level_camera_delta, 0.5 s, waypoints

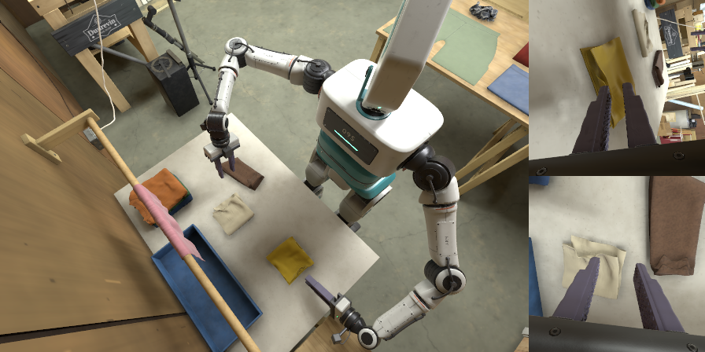R -192 991 484, -2 97 -24, 77 17 62, 44. L 129 1098 70, -65 35 68, -13 -93 36, 16. Base. Camera 1152, -3 91 42, 100 4 0

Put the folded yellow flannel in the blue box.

L506499493500500500500 B500500500
